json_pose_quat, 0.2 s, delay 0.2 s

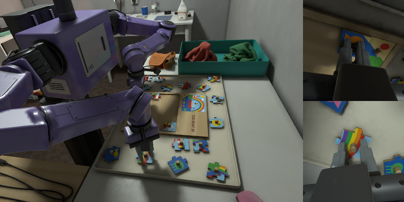R 387 -245 27, 0 -1 -100, 78 63 0, 25. L 269 39 34, 0 0 -100, -21 98 0, 11. Base. Camera 575 -615 534, -29 76 -58, 95 29 -10
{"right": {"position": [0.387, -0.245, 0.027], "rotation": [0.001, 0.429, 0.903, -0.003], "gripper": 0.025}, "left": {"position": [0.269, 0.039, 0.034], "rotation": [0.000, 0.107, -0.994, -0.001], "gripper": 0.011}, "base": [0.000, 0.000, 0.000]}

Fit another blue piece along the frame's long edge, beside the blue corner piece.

{"right": {"position": [0.388, -0.245, 0.024], "rotation": [0.002, 0.430, 0.903, -0.002], "gripper": 0.007}, "left": {"position": [0.270, 0.039, 0.028], "gripper": 0.007}}
